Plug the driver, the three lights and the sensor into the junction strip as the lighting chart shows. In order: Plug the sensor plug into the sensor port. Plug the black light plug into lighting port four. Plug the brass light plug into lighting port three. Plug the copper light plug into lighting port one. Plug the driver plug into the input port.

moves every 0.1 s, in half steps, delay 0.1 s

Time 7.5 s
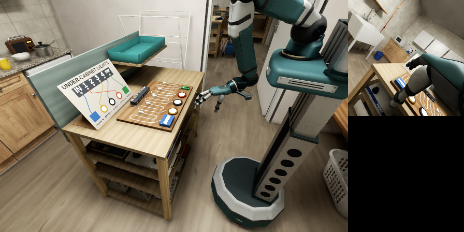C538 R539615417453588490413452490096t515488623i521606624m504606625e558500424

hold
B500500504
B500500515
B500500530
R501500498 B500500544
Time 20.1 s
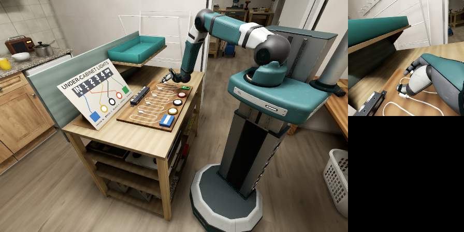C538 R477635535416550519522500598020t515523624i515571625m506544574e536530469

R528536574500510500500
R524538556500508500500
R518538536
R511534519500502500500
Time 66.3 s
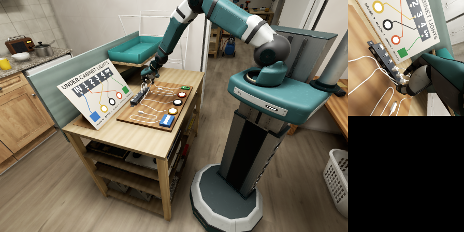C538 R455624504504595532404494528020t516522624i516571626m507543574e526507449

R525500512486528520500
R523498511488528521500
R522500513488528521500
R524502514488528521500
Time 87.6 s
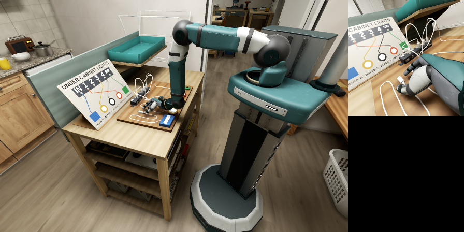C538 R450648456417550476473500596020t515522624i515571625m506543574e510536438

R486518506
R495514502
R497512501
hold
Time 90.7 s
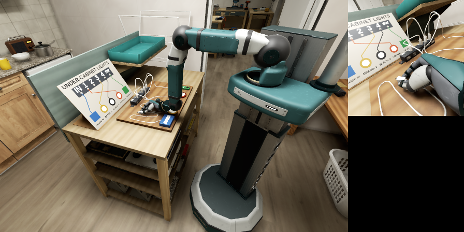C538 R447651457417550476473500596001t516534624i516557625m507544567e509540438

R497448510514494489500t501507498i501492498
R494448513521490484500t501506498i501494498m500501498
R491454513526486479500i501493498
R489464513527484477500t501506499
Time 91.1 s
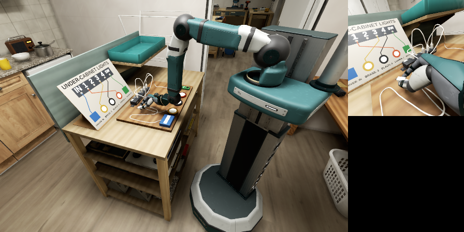C538 R446643459420556478470495595001t515534624i516558626m507544564e511529438

R489472513527484477500
R489476513527482477500
R489478513527482477500
R489480513527482477500
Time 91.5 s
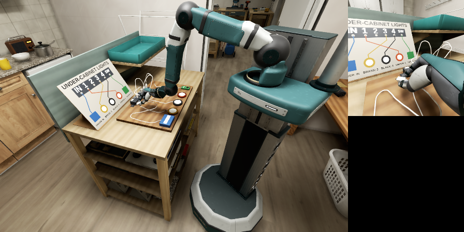C538 R445637462435574483456481588002t515534624i516558626m507545563e514520438

R491484513525482477500
R489486513525480477500
R489486513526480479500
R490488511526478479500
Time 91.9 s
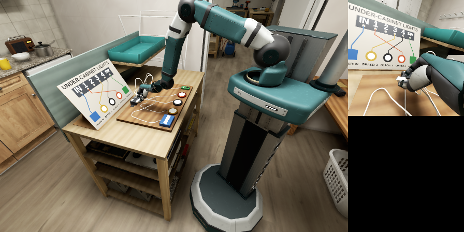C538 R443633466450586490440475576002t516534624i516558626m507545563e516514438

R490490511524478478500
R489490513524478478500
R489490513524478478500
R490492511524478478500
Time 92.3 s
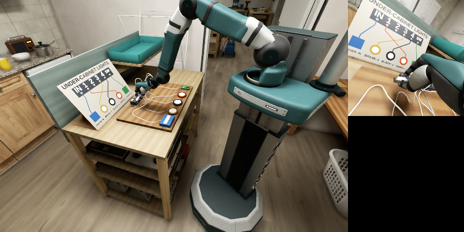C538 R441631468466594500425473561002t516534624i516558626m507545563e517511437

R488494510523476480500
R488494510521476479500
R488496510521476479500
R489496513521476479500
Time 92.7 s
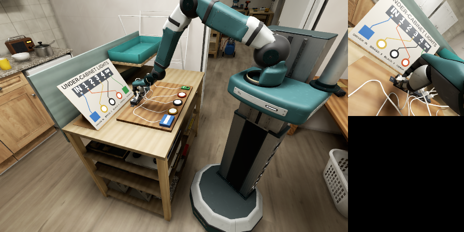C538 R440630471480597511412477542002t516534624i516558626m507545563e517510437

R490498511521474479500
R488498512522474482500
R488500512522474482500
R489502513520474481500t502507498
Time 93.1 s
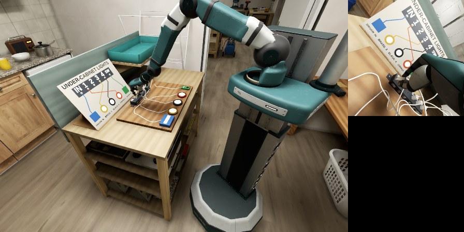C538 R438630474490597524404485522002t516534624i516558626m507545563e517510436

R489504513520474481500
R488506512520472481500
R486508511520472481500
R484512514519472480500
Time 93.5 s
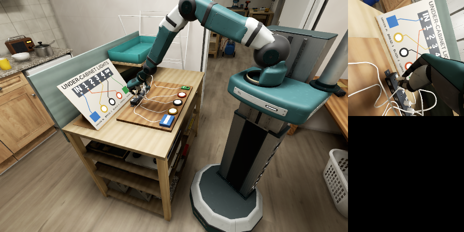C538 R436631478498593538400497501002t517534624i516558626m507545563e516513437

R482518518518472482500
R480522517515478487500
R480528514508486493500t501509497i502491497
R483522507504494497500t500507498i501492498
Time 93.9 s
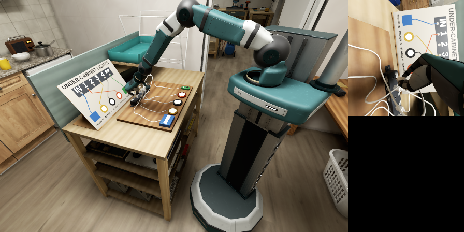C538 R432634482501587549402511482002t517534624i516558626m507545563e514519438

R492512503t501506498i501493498
hold
hold
R500498500500500500500t500506498
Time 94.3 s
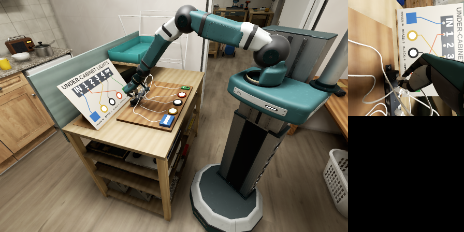C538 R430637483501586551403513480002t517534624i516558626m507545563e512524438

hold
R500502500499502502500
R502506501498504504500
R504508502497504505500
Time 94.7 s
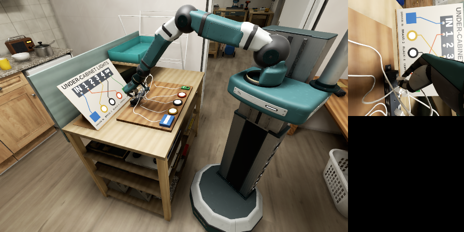C538 R430637483501586550403512480002t517534624i516558626m507545563e512524438

R502508501
R500508500
R500510500500500500500
R502510501
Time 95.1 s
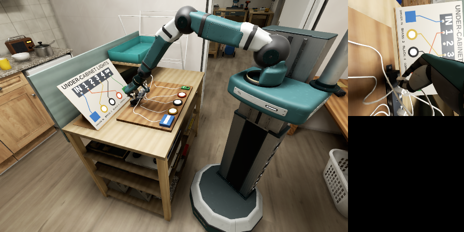C538 R430639483500587550402510482002t517534624i516558626m507545563e512525438

R504508500
R504508500t501508498i501491497
Rt502509497i502490496
Rt502511497i502488496
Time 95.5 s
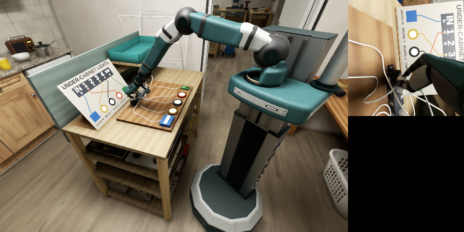C538 R430640483500587550402510482002t516534624i516558626m507545563e512525439

Rt502513496i502487495
Rt501514496i502486495
R500506500499500497500t502521493i504479491
R499506502497498492500t502522492i504478490
